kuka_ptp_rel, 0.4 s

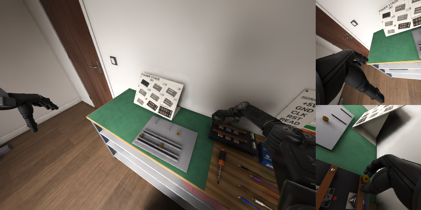R joints 63 54 -79 36 127 -53 -73, 578 -495 83, 0 0 -100, 82 57 0, 24, tips 12 21 105, 20 57 105, 6 57 105, -8 34 55, -18 33 49. L joints 156 85 -130 127 86 -80 42, 425 331 404, 0 0 -100, -100 0 0, 81, tips 13 10 103, 18 -89 104, 3 -90 105, -11 -90 102, -24 -88 86. Torso joints 837. Base. Camera 138 -11 664, 75 -10 -65, -13 -99 0

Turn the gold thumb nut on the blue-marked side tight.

R: GRIP(12.6)
R: SET_thumb({thumb_x -0.2, thumb_y 6.0, thumb_z 0.0})
R: SET_index({index_x 0.0, index_y -5.1, index_z 0.0})
R: SET_middle({middle_x 0.1, middle_y -4.7, middle_z 0.1})
R: SET_little({little_x 0.4, little_y 0.0, little_z 1.1})
